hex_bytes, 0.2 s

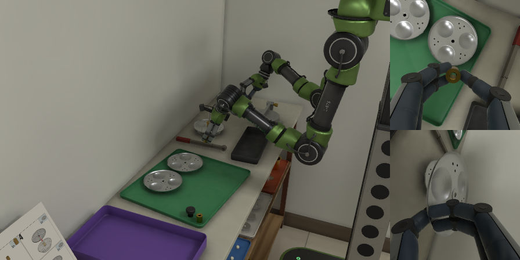R 229 794 1981, -82 42 -40, -38 -91 -18, 0, tips 0 -28 147, 12 -23 114, -12 -22 115. L 65 823 1579, -37 93 4, 13 1 99, 11, tips 0 14 145, 12 -14 147, -12 -15 146. Base. Camera 964, 1 45 89, 100 -2 0

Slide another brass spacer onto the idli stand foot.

800800800800800800FFF80080080080080080080080080083BA5B7737C080B89AFFF800800800800800800800800800800800800
